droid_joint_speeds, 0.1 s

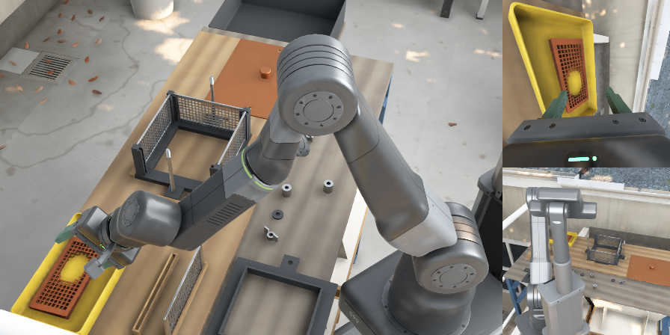R joints 34 41 98 -99 13 23, 573 -392 936, 43 -56 -71, 43 -56 71, 73. Torso joints 418. Camera 689 357 1894, -37 -57 -73, -83 55 -1

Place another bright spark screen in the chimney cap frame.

[-0.18, -0.19, -0.01, 1.35, 0.11, -1.22, 0.70, 0.000]
